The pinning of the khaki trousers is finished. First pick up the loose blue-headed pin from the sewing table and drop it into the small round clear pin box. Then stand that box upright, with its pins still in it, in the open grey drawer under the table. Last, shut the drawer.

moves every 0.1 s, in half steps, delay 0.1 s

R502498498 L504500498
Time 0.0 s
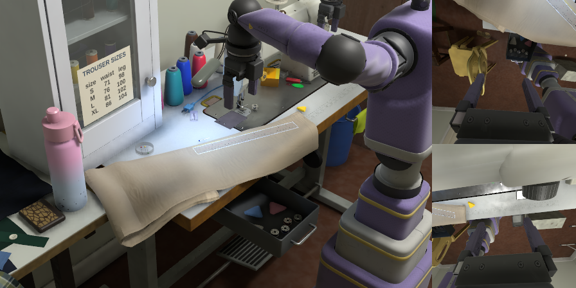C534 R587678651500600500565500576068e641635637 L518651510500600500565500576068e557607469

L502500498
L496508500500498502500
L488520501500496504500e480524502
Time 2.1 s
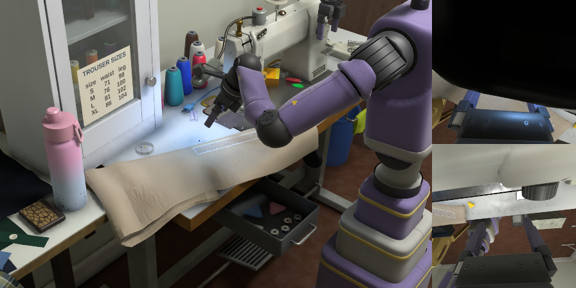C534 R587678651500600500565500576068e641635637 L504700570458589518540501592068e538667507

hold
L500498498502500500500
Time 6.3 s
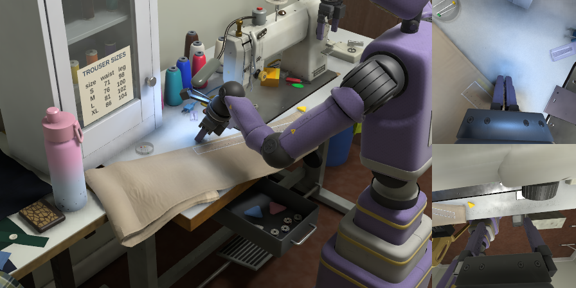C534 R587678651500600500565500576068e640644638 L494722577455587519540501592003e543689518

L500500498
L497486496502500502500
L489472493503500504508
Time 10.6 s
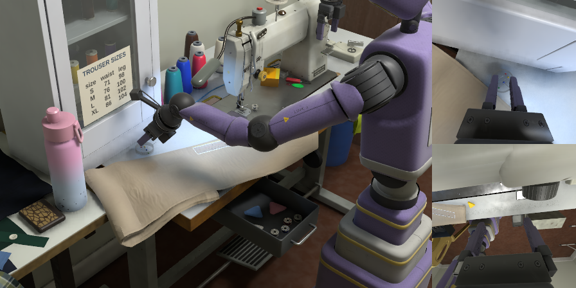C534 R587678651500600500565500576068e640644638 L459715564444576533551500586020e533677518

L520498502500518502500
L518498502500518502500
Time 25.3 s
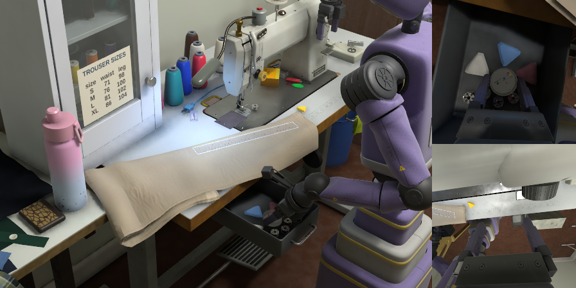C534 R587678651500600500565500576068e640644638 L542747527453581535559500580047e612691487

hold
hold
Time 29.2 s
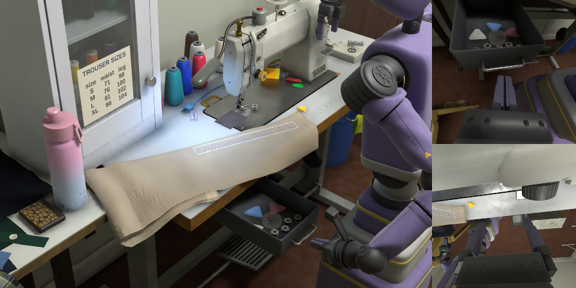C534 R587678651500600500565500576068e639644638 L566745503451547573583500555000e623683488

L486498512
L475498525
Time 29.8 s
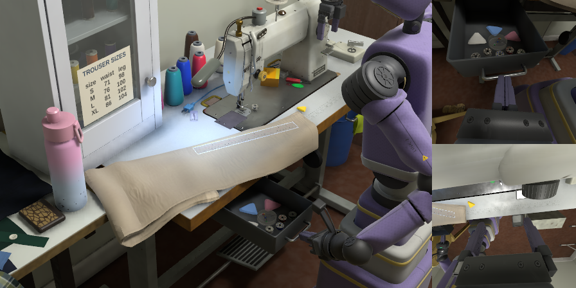C534 R587677651500600500565500576068e639644638 L558745511451547573583500555000e621686489

L430500562
L430500560
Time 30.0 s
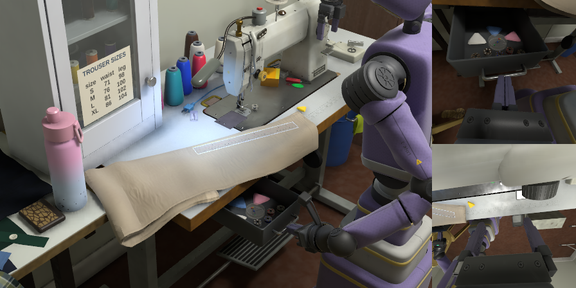C534 R587678651500600500565500576068e639644638 L550745517451547573583500555000e617689489

L432500560
L437500557
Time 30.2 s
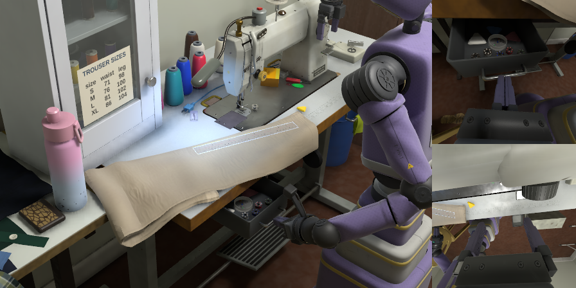C534 R587678651500600500565500576068e639644638 L543745524451547573583500555000e613693489

L446500548
L457500537e460516501
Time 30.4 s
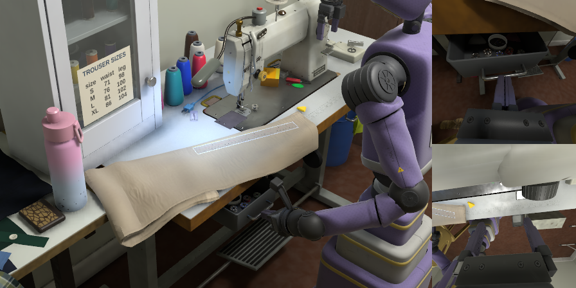C534 R587678651500600500565500576068e639644638 L536745530451547573583500555000e607696490

L471500527e468510500
L479500520e477510505
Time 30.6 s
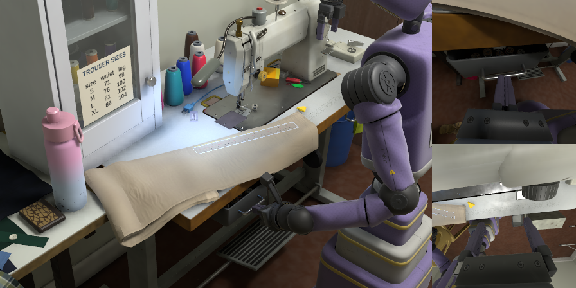C534 R587678651500600500565500576068e639644638 L531745534451547573583500555000e603698490

L486500514
L491500511
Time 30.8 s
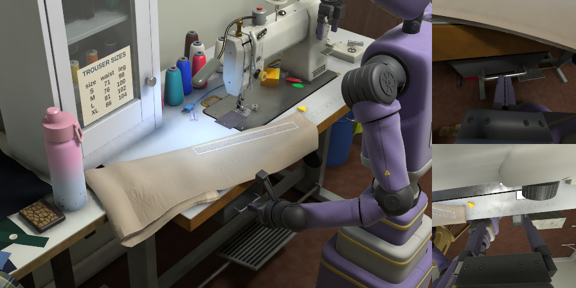C534 R587678651500600500565500576068e639644638 L529745536451547573583500555000e601698490

L493500509
L493500507
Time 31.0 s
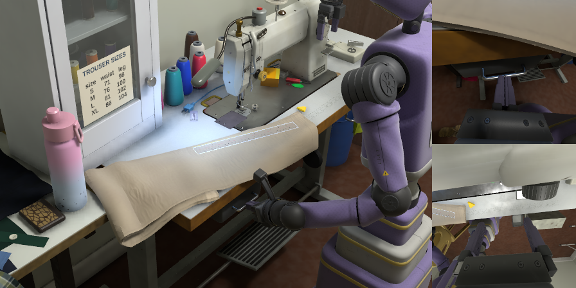C534 R587678651500600500565500576068e639644638 L528745536451547573583500556000e600699491

L493500507
L493500507
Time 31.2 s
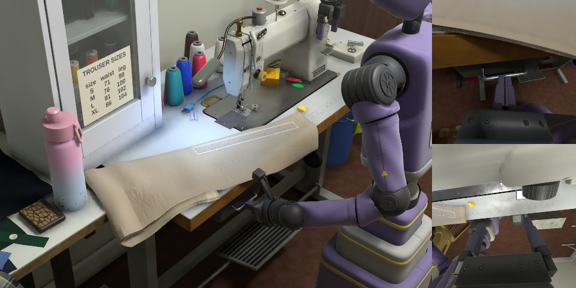C534 R587678651500600500565500576068e639644638 L527745537451547573583500555000e600699491

hold
hold
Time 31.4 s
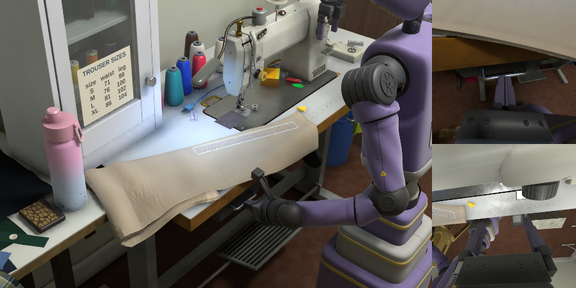C534 R587678651500600500565500576068e639644638 L527745537451547573583500555000e599699491

L514498486500502500513
L532496470500502500531
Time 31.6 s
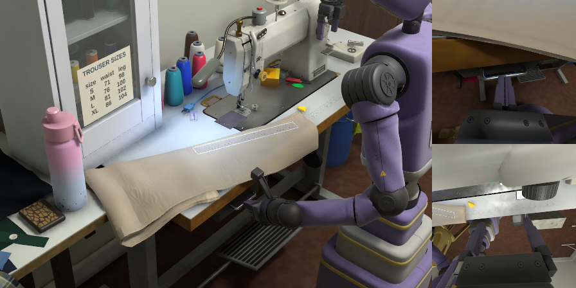C534 R587678651500600500565500576068e639644638 L526745538451547573583500555000e599699491

L544496455
L546496451502500500520
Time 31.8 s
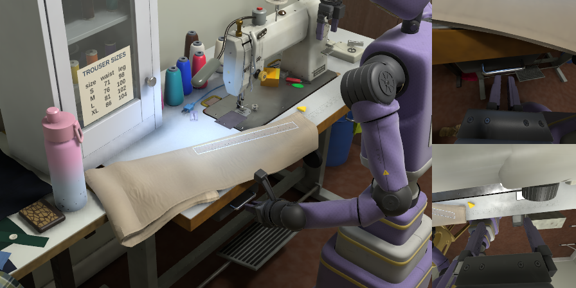C534 R587678651500600500565500576068e640644638 L530745535452547574584500555019e602698490

L539496460
L525496473500500500500
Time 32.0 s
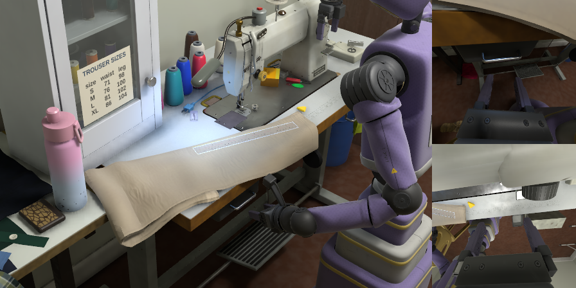C534 R587678651500600500565500576068e640644638 L535744529452547574584500555039e607695488

L514498484
L507500491
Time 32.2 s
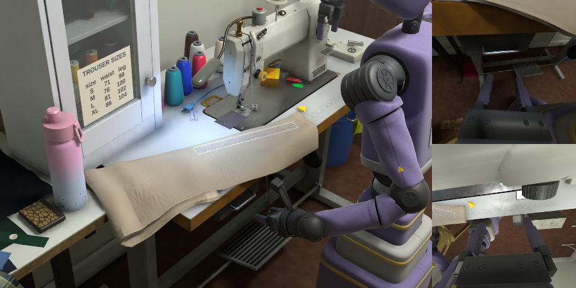C534 R587678651500600500565500576068e640644638 L538744526452547574584500555039e609694487

hold
L502500498
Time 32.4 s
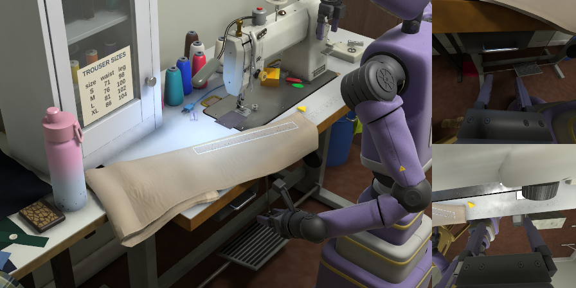C534 R587678651500600500565500576068e639644638 L538744525452547574584500555039e610693487

hold
hold
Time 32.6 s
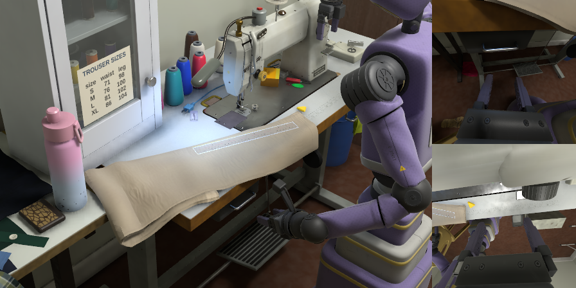C534 R587678651500600500565500576068e640644638 L539744525452547574584500555039e610693487

hold
hold
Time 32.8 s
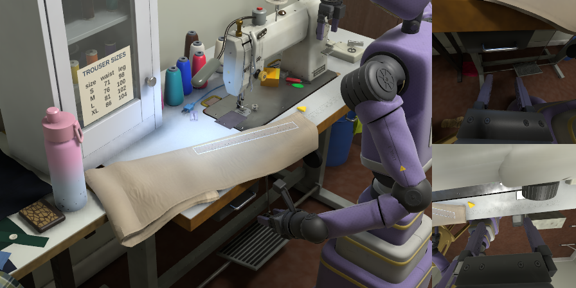C534 R587678651500600500565500576068e640644638 L539744525452547574584500555039e610693487

hold
hold
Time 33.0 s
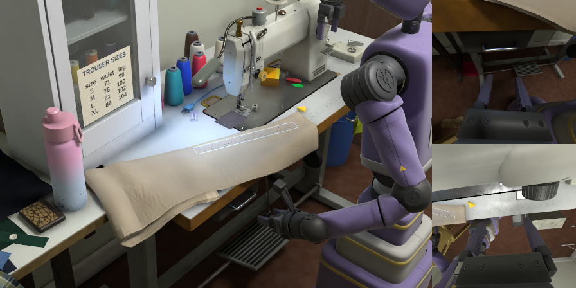C534 R587678651500600500565500576068e640644638 L539744525452547574584500555039e610693487

hold
hold
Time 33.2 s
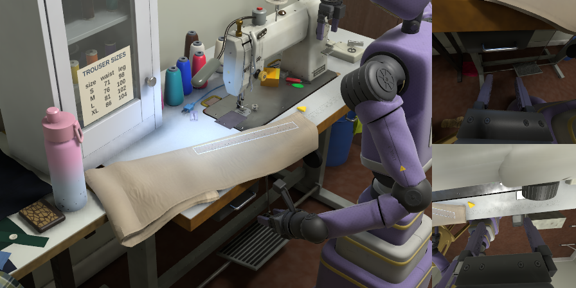C534 R587678651500600500565500576068e640644638 L539744525452547574584500555039e610693487

done
